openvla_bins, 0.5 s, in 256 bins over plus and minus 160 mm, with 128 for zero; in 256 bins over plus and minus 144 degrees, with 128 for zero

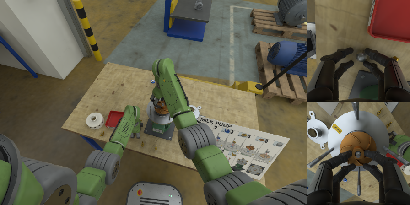R 41 1 805, 0 56 83, -88 39 -26, 24, tips 19 -21 146, 18 19 146, -18 18 146, -18 -16 145. L -113 197 952, 0 56 83, 2 -83 56, 25, tips 18 20 147, 18 -20 147, -18 -20 146, -18 19 147. Base. Head 6 56. Camera 1654, 0 -56 -83

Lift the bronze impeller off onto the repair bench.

128 107 98 128 128 128 13 128 135 124 128 120 125 128 124 127 128 134 126 126 106 99 128 128 127 50 128 128 127 128 128 128 128 128 128 128 128 128 128 128 128 128 128
